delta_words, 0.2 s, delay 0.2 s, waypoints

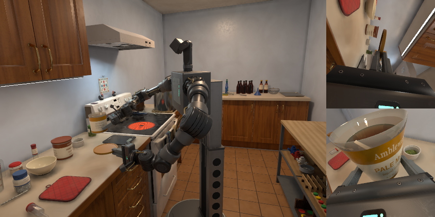R -451 410 1317, -80 40 -46, -50 0 87, 106. L -263 421 915, -84 1 54, -1 -100 0, 8. Base. Camera 1495, -1 22 97, 100 4 0

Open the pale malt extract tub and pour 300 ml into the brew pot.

R up 40 away 132 tipnear 1 cw 19 tipleft 1 close 10 L right 1 up 1 away 1 tipaway 0 close 8 B500500500
